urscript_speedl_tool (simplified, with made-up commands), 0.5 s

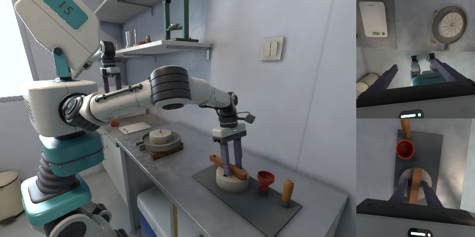R 200 383 562, 11 98 -18, -85 0 -53, 53. L -353 173 918, 0 100 0, 72 0 -70, 128. Base. Camera 453, -1 30 95, 100 2 0

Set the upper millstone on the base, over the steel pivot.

right: speedl(in_tool([0.003, 0.000, -0.016, 0.00, 0.00, 0.00]), a=5)
right: rq_move(255)
left: speedl(in_tool([0.000, 0.000, 0.000, 0.00, 0.00, 0.00]), a=5)
left: rq_move(0)
set_base([0.000, 0.000, 0.000])
